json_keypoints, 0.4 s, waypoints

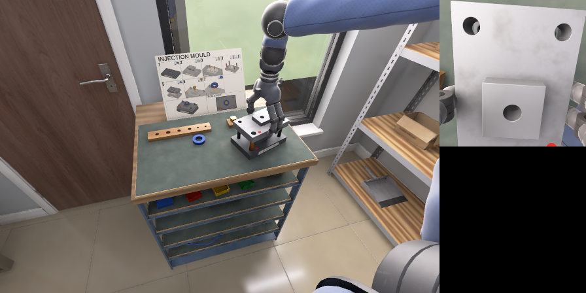R 714 -395 124, 0 0 -100, -97 -26 0, 113, tips 0 -68 177, 15 67 178, -15 67 178. Camera 136 -34 618, 69 -22 -69, -31 -95 0
{"arm": {"points": [714.0, -395.7, 244.2, 778.1, -377.8, 124.2, 649.9, -412.6, 124.1], "thumb": [0.0, -68.5, 176.9], "index": [15.2, 66.9, 178.1], "middle": [-15.2, 66.9, 178.4]}}

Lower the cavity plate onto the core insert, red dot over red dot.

{"arm": {"points": [714.5, -396.5, 230.0, 771.7, -380.3, 110.2, 657.7, -411.4, 109.8], "thumb": [0.0, -23.8, 172.0], "index": [15.2, 30.2, 176.0], "middle": [-15.2, 32.1, 177.3]}}
